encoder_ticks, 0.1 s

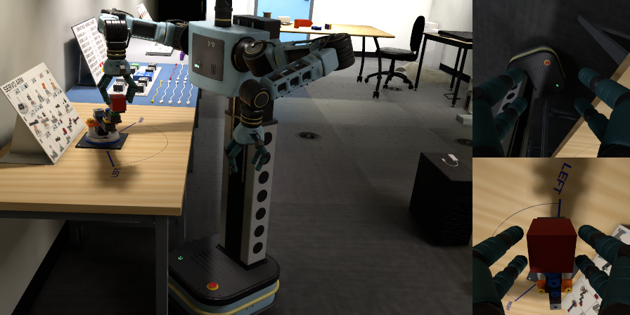R joints 101 21 -91 94 -79 92 -95, 452 -28 237, 0 0 -100, 98 -22 0, 55, tips 18 -36 131, 19 35 131, -19 35 131, -19 -35 131. L joints 52 114 -69 122 -74 72 -14, 283 440 135, -6 -16 -98, 94 -35 0, 54, tips 19 35 131, 19 -35 131, -19 -35 131, -19 35 131. Torso joints 701. Base. Camera 1132 1426 674, -59 -72 -37, -78 62 6
3202,2292,1009,3114,1144,3096,966,55,18,-36,131,19,35,131,-19,35,131,-19,-35,131,2645,3349,1262,3441,1201,2872,1894,54,19,35,131,19,-35,131,-19,-35,131,-19,35,131,701,0,0,2048

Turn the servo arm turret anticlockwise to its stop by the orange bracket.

3213,2290,1018,3107,1155,3109,964,55,18,-36,131,19,35,131,-19,36,131,-19,-36,131,2645,3349,1262,3441,1201,2872,1894,54,19,35,131,19,-35,132,-19,-35,132,-19,35,131,701,0,0,2048
